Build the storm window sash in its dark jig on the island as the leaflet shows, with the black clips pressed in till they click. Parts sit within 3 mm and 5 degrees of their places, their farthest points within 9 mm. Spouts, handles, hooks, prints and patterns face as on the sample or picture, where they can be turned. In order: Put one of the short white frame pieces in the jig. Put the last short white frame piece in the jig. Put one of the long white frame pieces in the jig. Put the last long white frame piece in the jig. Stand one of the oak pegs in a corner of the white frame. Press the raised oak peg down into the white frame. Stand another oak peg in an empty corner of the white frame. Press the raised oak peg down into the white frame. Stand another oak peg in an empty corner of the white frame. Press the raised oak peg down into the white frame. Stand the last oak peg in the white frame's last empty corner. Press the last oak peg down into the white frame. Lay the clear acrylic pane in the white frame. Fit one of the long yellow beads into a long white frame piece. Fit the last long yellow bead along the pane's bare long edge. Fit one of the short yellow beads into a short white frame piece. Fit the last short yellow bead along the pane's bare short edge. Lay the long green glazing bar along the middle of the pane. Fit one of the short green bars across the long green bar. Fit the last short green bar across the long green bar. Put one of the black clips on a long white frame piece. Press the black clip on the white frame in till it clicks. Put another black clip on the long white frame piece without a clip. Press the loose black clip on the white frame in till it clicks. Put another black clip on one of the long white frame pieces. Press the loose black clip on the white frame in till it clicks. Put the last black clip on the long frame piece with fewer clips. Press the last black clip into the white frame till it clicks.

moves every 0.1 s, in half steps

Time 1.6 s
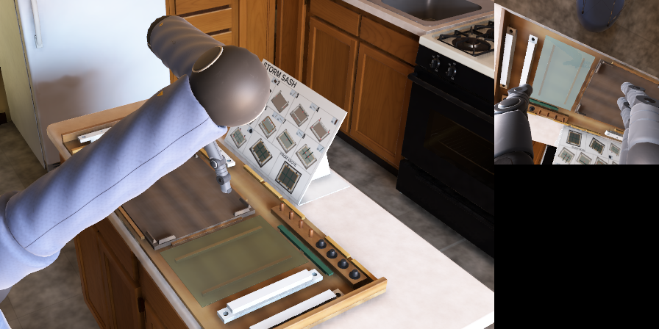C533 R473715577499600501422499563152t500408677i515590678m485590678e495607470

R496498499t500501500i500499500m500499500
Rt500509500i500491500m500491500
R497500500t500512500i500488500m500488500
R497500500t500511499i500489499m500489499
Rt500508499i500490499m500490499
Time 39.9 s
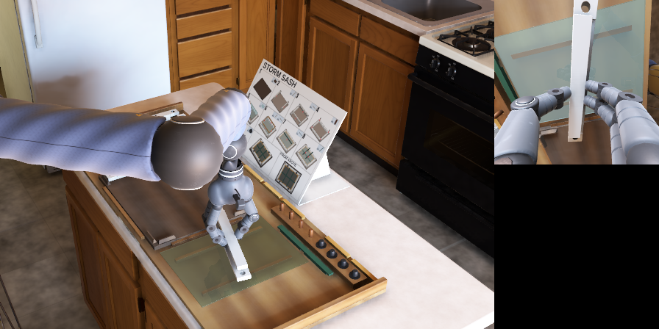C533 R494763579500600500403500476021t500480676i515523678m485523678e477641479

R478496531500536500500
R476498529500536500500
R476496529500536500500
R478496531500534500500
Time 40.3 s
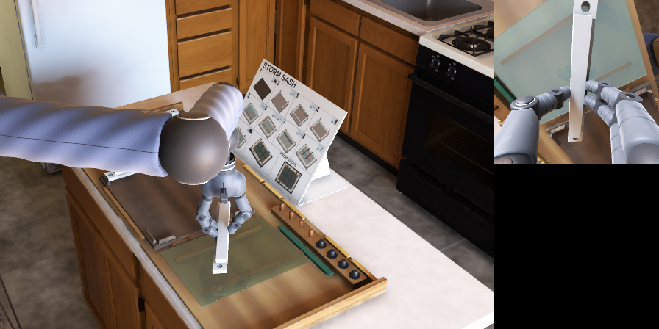C533 R489763586500600500400500504021t500480676i515523678m485523678e479642484

R478496531500534500500
R478496531500536500500e509502521
R478496531501536498500e508500523
R478496531501536498500e507502528
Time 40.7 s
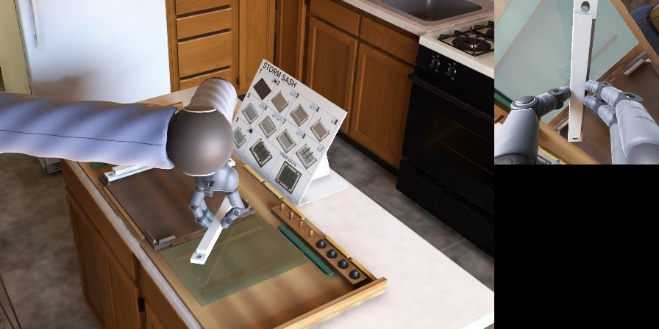C533 R485763593500600501405500532021t500480676i515523678m485523678e481642490

R476498529500536500500
R478496531500536500500
R479498529500536500500
R478496531500536500500
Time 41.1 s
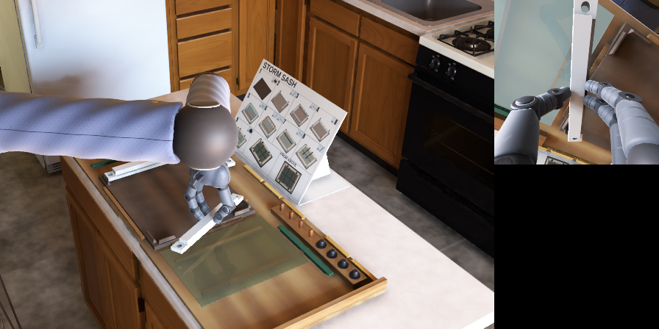C533 R480764599500600500418500557021t500480676i515523678m485523678e483643497

R476496532500536500500e508488530
R476496529500536500500e506472536
R478496531500534500500e505484534
R479500529500534500500e506504526
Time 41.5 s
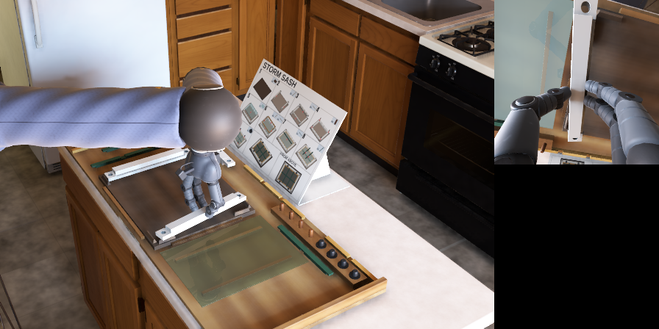C533 R476764606500600500436500577021t500480676i515523678m485523678e484639505

R481504526500530500500t500513496e506512526
R487512515500518500500e505514511
R492518507502508501500e502516501
R496512502
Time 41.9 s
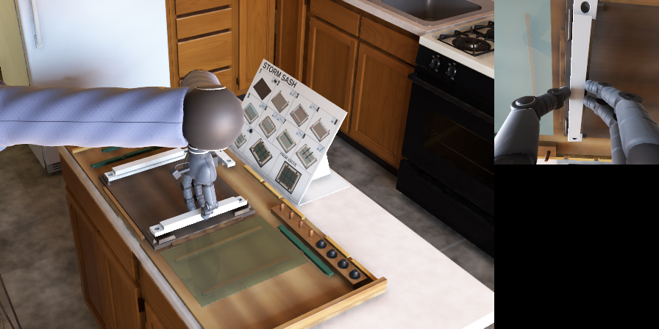C533 R474767609499600500447499585021t500479676i515523678m485523678e485642509

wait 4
R497496500
hold
hold
R500500500503500500500
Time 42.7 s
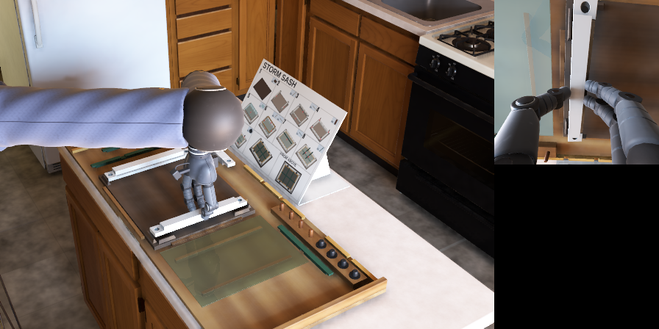C533 R474767609499600501447499585021t500479676i515523678m485523678e485642509

R502504501507500500500
R500508500508500503500
R500512500506500502500
R500512500
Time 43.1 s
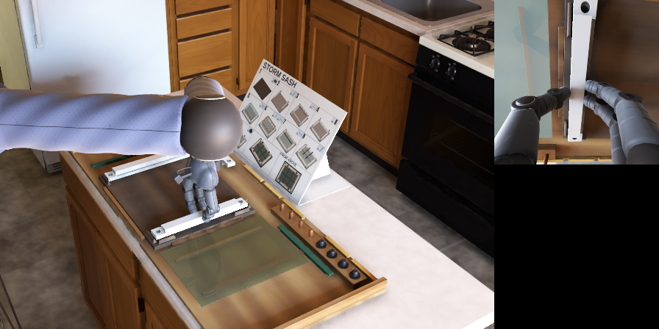C533 R475770609498600505447494584021t500479676i515523678m485523678e485645505

R498508499
R497502500
hold
R498498499
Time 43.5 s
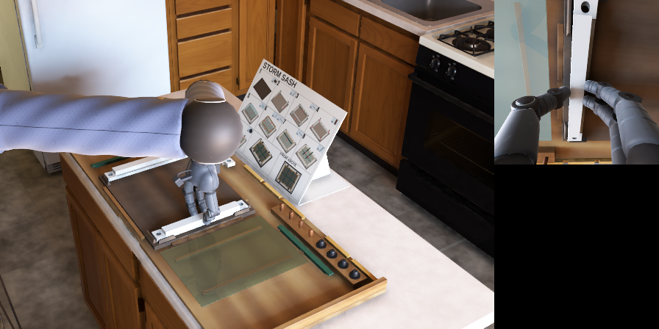C533 R475771609498600506447494584020t500479677i515522678m485522678e485645505

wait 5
Rt500508498i500492498m500492498
Rt500501500i500499500m500499500
Rt500498500i500502500m500502500
Rt500497500i500503500m500503500
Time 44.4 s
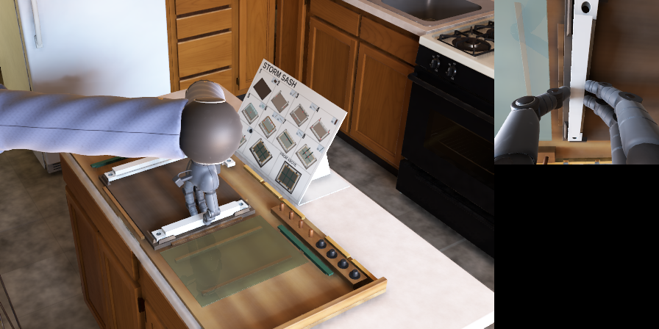C533 R475771609498600506447494584023t500478677i515524678m485524678e485646504

Rt500496500i500503500m500503500
Rt500493500i500505500m500505500
hold
Ri500502500m500502500
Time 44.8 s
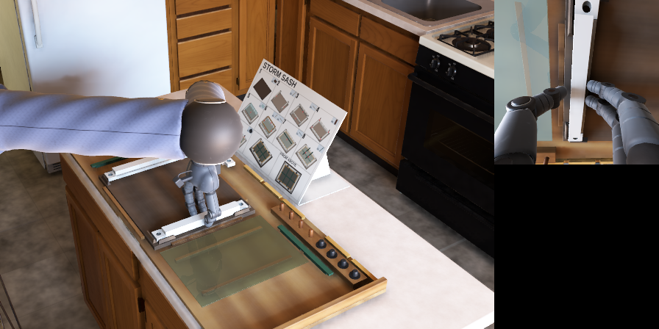C533 R475771609498600506447494584035t500471677i515528678m485528678e485646504

hold
hold
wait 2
R497486500
R496472502
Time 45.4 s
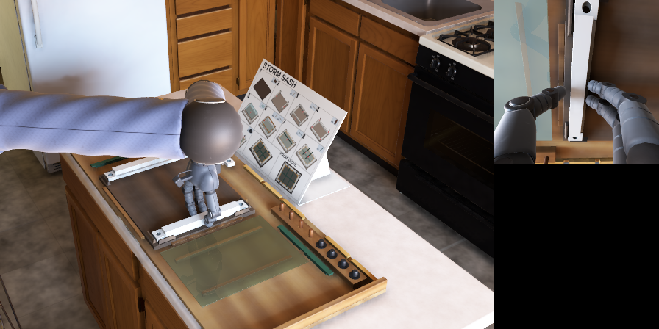C533 R475770609498600506447494584036t500470677i515529678m485529678e485645504

R497454515500496500500
R495442531500488500500
R495456558498476499500e507470555
R494478582498468499500e510478584
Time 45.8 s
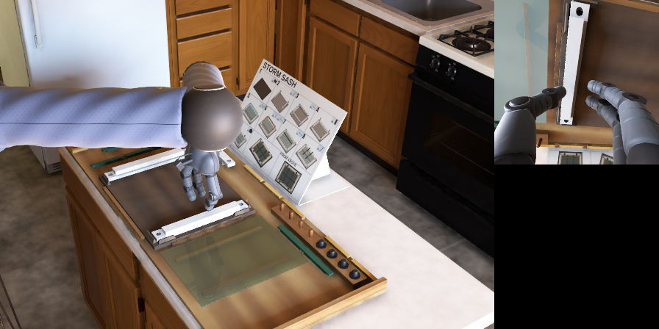C533 R475761614498600506441494581036t500470677i515529678m485529678e485639510

R494492592498464499500e509492596
R494494592498464499500e506494594
R494496590500464497500e501494593
R494496590500464497500e498494590
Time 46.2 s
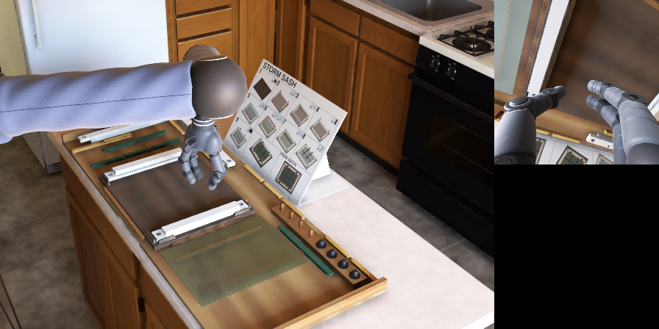C533 R474760634497600504421496561036t500470677i515529678m485529678e486637532

R494496590501464498500e494496592
R494496590501464498500
R494498590500464497500
R493498591500464497500
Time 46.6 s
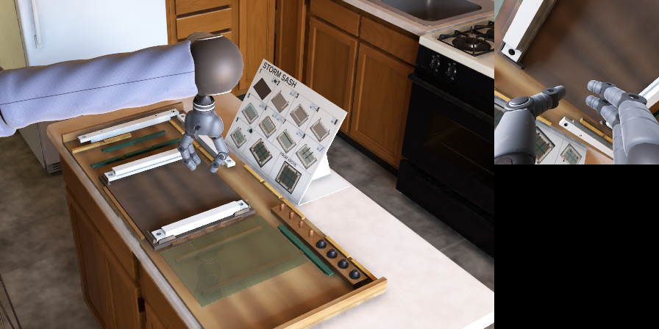C533 R473760656497600502406497533036t500470677i515529678m485529678e484635554

R493496591501464498500
R494496590501464498500e477494589
R494496590501464496500
R493496591501464496500
